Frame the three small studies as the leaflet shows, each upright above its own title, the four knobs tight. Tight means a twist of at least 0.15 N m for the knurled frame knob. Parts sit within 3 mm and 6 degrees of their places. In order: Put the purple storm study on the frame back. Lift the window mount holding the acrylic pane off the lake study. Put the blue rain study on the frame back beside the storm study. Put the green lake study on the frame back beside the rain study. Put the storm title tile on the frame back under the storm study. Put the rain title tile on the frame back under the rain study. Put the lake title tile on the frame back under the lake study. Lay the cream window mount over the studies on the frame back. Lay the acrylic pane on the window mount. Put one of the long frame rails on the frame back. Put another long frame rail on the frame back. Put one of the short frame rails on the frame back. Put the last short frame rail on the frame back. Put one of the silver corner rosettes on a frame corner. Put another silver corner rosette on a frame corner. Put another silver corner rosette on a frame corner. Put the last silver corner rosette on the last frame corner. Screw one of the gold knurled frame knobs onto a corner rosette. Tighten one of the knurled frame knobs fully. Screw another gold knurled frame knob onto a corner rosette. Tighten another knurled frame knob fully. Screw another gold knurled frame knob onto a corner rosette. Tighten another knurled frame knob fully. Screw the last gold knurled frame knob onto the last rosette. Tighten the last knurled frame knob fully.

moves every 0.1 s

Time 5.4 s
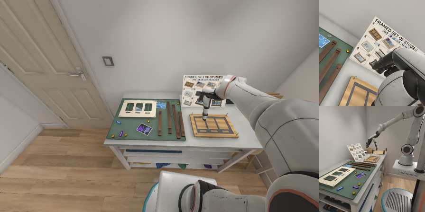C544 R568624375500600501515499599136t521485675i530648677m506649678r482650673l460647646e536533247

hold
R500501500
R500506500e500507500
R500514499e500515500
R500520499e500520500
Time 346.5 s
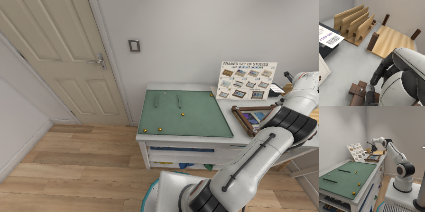C544 R713631386501597524600500496006t525545655i526584657m509563592r486560582l469558574e598572304

Rm500500503r500499503l501499503
Rm500499503
Rm500499503r500499502
hold
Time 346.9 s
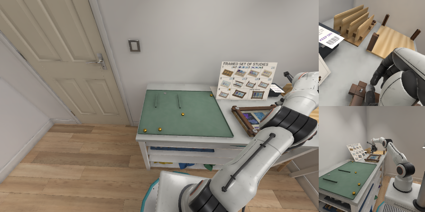C544 R714631386501597524600500496006t525546655i525584657m509562596r486559585l470557577e598572304

R497498500
hold
hold
hold
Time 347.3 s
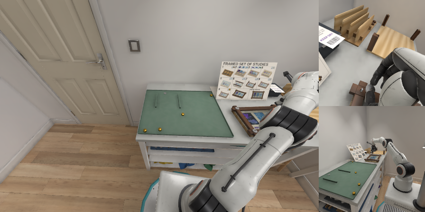C544 R713631387501597524600500496006t525546655i525584657m509562596r486558586l470557577e598572304

R500502502
R501505505
R502510508
R502512509501500500500
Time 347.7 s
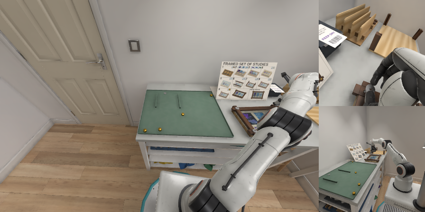C544 R714633389501597524600500496006t525546655i525584657m509562596r486558586l470557577e599575306

R501510506
R501505502
R501501501
R501501500
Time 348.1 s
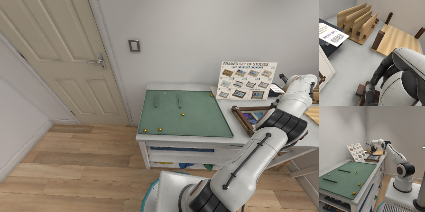C544 R715637391501597524600500496006t525546655i525584657m509562596r486558586l470557577e600578307

R498501499
R496501498
R498502499
R501500499
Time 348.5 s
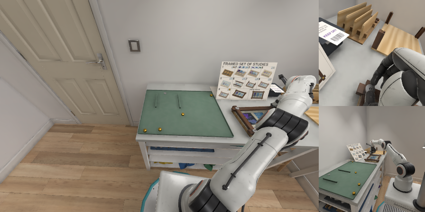C544 R715638391501597524600500496005t525546655i525584657m509562596r486558586l470557577e600577307

R500500499
R499500500
R498502500
R498504500
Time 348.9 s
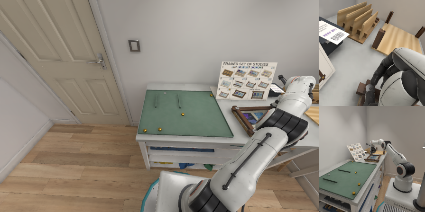C544 R715639391501597524600500496006t525546655i525584657m509562596r486558586l470557577e600578307

R499504499
R499502499t500502499l500500501
Rt500501500i500499500l500500501
Rt500499500i500501500l500500499
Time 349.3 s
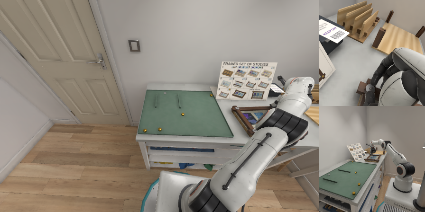C544 R715640391501597525600500496006t525546655i525584657m509562596r486558586l469557578e600577307

Ri500502500l500500499
Rt500497500i500503500
Rt500497500i499503500
Rt500494501i499507500m500500501r500500501l501500501
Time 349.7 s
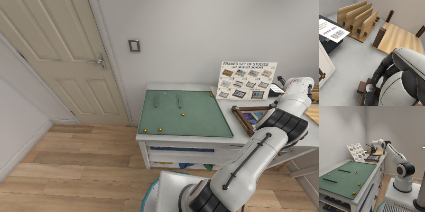C544 R715640391501597524600500496009t525543655i525587657m509562596r486558586l469557577e600578307

Rt499491501i499509500m500500505r500500503l501498503
Rm500500507r500501504l501498504
Rt499494500m500500506r500501504l501498504
Rt499496500m500500504r500500503l500500502
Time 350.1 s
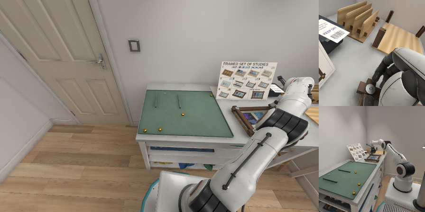C544 R715640391501597524600500496022t524535655i524595657m509562603r486559590l470555581e600577307

Rt499497499r499499502l500500502
Rr500499502l500500502
Rt500501500r500499502l501500502
Rt501504500r500499502
Rt501505500
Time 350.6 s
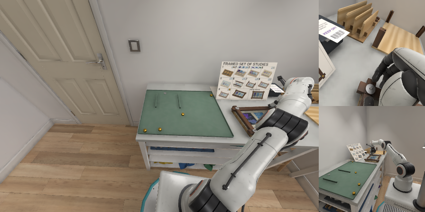C544 R715640391501597524600500496024t523533654i524596657m509562605r486558593l470555584e600577307

hold
R499498500i499501499
R499495500
R499490499
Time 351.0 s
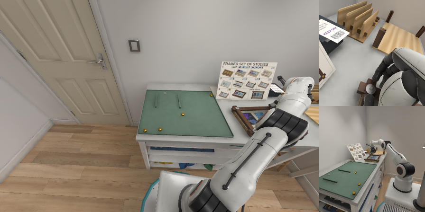C544 R715640391501597524600500496020t524538654i524596656m509562605r486557594l470555584e600578307

R499481499
R497473500t500501500i500498500
R488471502m500500499r500500499
R477473505m499500500r500500501
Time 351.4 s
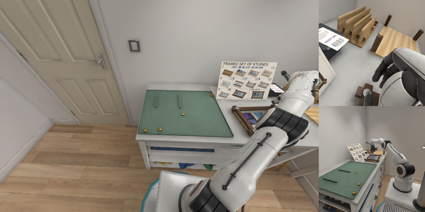C544 R713630391501597525600500496019t524538654i524595656m509562605r486557593l470555584e599576307

R461480509t500501500r500500499
R449489512t500500501m500500501r500500501
R440495514
R437498514
